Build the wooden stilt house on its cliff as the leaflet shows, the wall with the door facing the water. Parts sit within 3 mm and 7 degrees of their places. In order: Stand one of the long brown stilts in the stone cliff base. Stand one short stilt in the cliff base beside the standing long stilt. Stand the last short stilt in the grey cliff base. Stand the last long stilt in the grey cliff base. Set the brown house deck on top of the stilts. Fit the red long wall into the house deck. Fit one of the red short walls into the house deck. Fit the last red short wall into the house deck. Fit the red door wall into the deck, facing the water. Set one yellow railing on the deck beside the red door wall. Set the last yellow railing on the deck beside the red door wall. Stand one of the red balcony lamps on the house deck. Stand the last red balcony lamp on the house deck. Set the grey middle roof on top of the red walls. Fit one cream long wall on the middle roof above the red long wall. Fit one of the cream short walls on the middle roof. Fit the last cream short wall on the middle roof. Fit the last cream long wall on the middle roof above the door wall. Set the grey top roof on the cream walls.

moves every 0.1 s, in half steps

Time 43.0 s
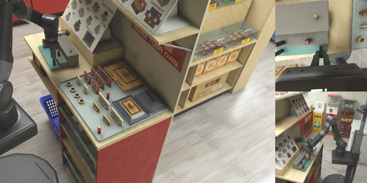C544 R412778587500600500550500414012e384650533

R501512498
R500512497
R500510497
R500506497
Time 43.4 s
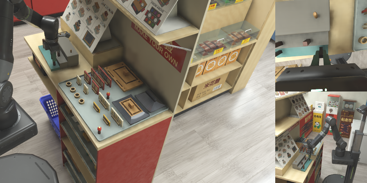C544 R412781587500600500550500414012e384651535

hold
hold
R500500497500500500510
R500500497500500500509
hold
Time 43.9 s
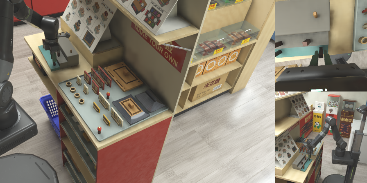C544 R412781587500600500551500414022e384651535

hold
R501490498
R501474498
R505458497501506498521
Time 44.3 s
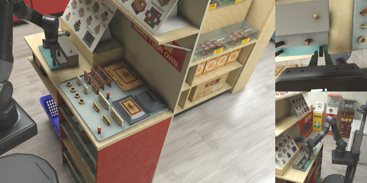C544 R412778587500600500550500413021e384650533

R515446495501516498500
R539454489500526500500
R568478480499532502500
R588494479500534500500
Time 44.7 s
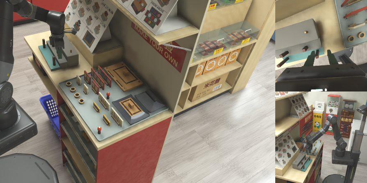C544 R423770585500600500531500405042e387648528

R594498478500534500500
R592500477500536500500
R592500477500536500500
R594498478501534498500
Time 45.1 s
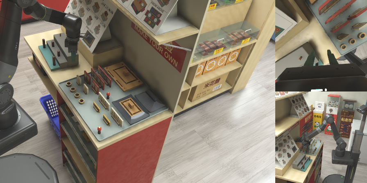C544 R444770580499600500504500400042e397650528

R592500480501534498500
R591500484498536499500
R593500488498536499500
R593498491500534500500
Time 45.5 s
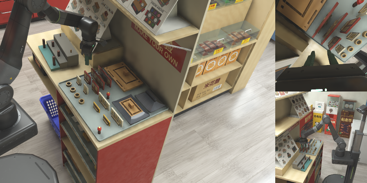C544 R465771577500600500477500403042e408655530

R593498491501534498500
R593500494501536498500
R592500498500536500500
R594498502498534499500
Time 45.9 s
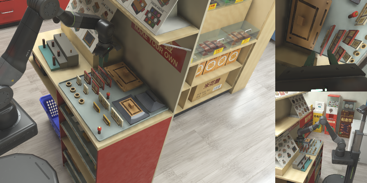C544 R486771577499600500452500413042e420662532

R594498502500534497500
R592498504501536498500
R592498504500536500500
R587504504500534500500
